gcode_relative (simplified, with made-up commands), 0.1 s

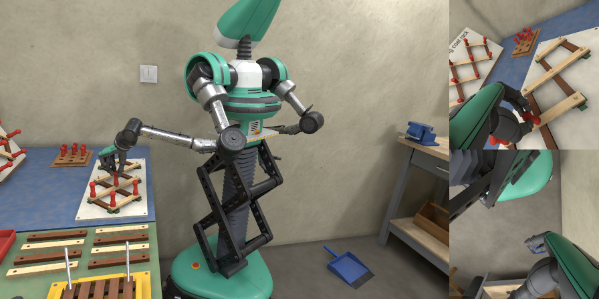R -55 -262 -18, -94 -18 -28, 29 -4 -95, 96, tips 15 -12 123, 21 106 124, 4 106 125, -13 107 122, -28 104 102. L 128 527 85, 1 0 -100, -97 -26 -1, 12, tips 16 -33 124, 24 -61 125, 7 -60 125, -10 -43 55, -22 -42 51. Base. Camera -808 957 557, 64 -69 -34, -71 -70 9

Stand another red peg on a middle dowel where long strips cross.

T2 G91 G1 X-0.1 Y0.0 Z0.3 A0.0 B0.0 C0.0 S7.6
T2 M100 (thumb) -1.4 15.1 4.3
T2 M100 (index) 1.2 -7.5 2.0
T2 M100 (middle) 0.7 -6.9 1.7
